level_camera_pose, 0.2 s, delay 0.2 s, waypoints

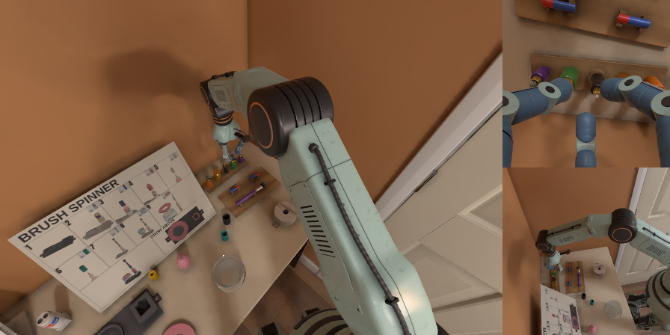R -74 587 560, 9 100 0, -93 8 -37, 27, tips 0 -22 147, 19 11 146, -19 11 146. Base. Camera 728, 0 77 64, 100 0 0
R482647390509600500407508463027t500500500i500500500m500500500 B500500500

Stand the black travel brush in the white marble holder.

R477653393501600501404501471028
